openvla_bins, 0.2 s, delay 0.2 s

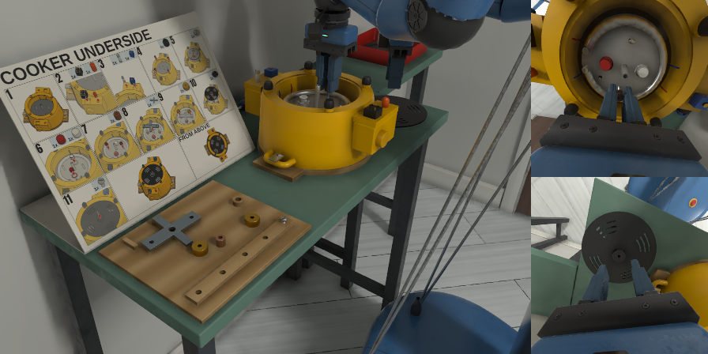R 300 -229 1180, 0 84 54, -12 54 -83, 42. L 129 -191 1040, 1 85 53, -80 -32 51, 14. Base. Camera 520, 0 -84 -54

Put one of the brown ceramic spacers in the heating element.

128 128 128 128 128 128 113 128 131 130 128 128 128 0 128 128 128
